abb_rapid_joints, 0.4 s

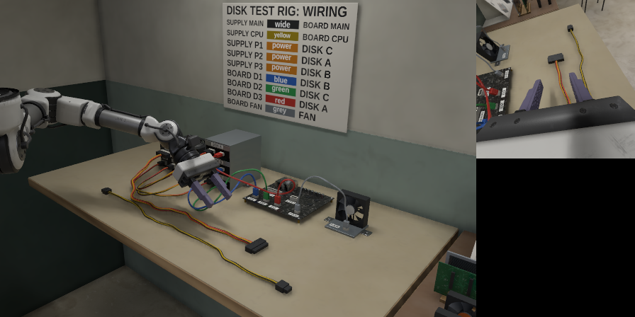R joints -59 91 101 118 -126 -36 -128, 673 -177 89, 4 -82 -58, -100 -4 -1, 53. Torso joints 653. Base. Camera 29 -907 549, 66 67 -34, 71 -70 0
MoveAbsJ [-59.2,91.0,100.7,118.3,-126.4,-35.9,-127.7], vmax, fine, tool0;
g_MoveTo 52.7;
Set_torso [652.8];
Set_base [0.0,0.0,0.0];

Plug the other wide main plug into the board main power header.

MoveAbsJ [-56.3,90.6,102.4,117.9,-124.4,-32.9,-129.1], vmax, fine, tool0;
g_MoveTo 63.7;
Set_base [0.2,0.0,0.0];
